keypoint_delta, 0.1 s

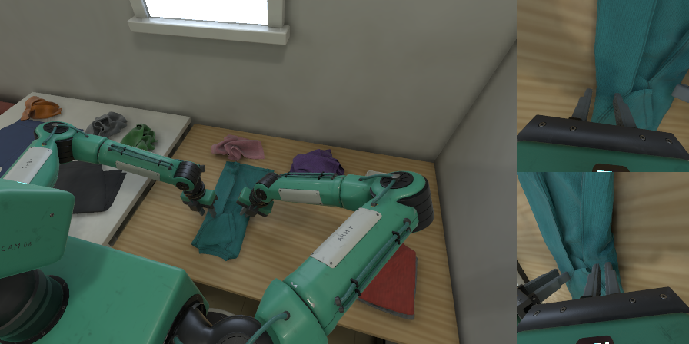R -92 837 505, -44 89 13, 85 45 -26, 9. L -228 842 513, 11 99 -3, 95 -12 -28, 37. Base. Camera 871, -4 77 64, 100 5 0

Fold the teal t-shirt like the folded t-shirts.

R500507500496498501504502499 L500507500500500500500500500 B500500500
